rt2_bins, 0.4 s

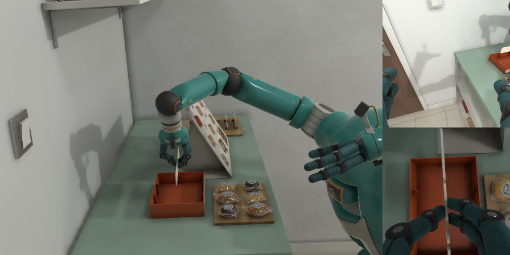R 567 -260 133, -13 -38 -91, -96 28 2, 0, tips 0 -8 145, 12 7 146, -12 7 146. L 404 302 313, 83 -42 -35, -49 -86 -14, 126, tips 0 75 145, 12 -74 147, -12 -74 147. Base. Camera 839 1078 671, -22 -93 -30, -97 25 -6

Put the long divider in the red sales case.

0 130 127 93 129 135 125 255 128 128 128 128 128 128 128 128 128 128 128 128 128 128 128 0 128 128 128 128 128 128 128 128 128 128 128 128
